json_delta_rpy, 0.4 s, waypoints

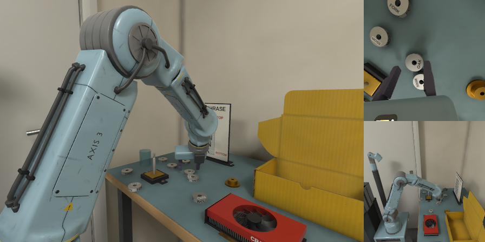R 552 123 882, 29 34 -89, 77 -64 1, 51. Base. Camera 74 -295 1125, 69 71 -12, 72 -69 1

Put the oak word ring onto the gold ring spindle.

{"arm": {"position": {"x": 1.8, "y": 5.8, "z": -15.5}, "rotation": {"roll": 0.0, "pitch": 0.1, "yaw": 0.0}, "grip": 0.16}, "base": {"forward": 0.0, "left": -0.2, "turn_left": 0.0}}
